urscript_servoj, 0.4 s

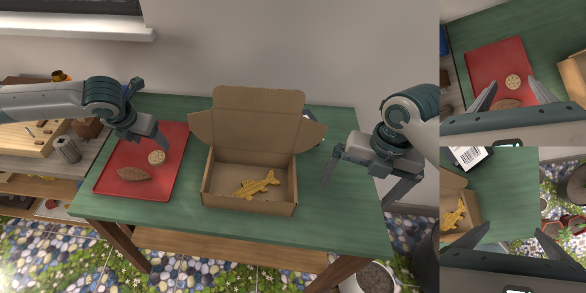R joints 94 36 -85 85 93 -98 49, 682 -239 119, 0 0 -100, 0 -100 0, 128. L joints 101 56 -99 114 77 -79 66, 632 320 90, 34 4 -94, 11 -99 0, 87. Torso joints 547. Camera 275 -91 665, 57 29 -77, 42 -91 -3
servoj([1.6486, 0.6357, -1.4878, 1.4795, 1.6199, -1.7042, 0.8497]) # right
rq_move(0) # right
servoj([1.7550, 0.9777, -1.7221, 1.9951, 1.3426, -1.3842, 1.1578]) # left
rq_move(83) # left
set_torso([0.547])

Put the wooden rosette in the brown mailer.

servoj([1.6870, 0.9802, -1.7415, 1.9945, 1.2757, -1.3307, 1.1665]) # left
rq_move(101) # left
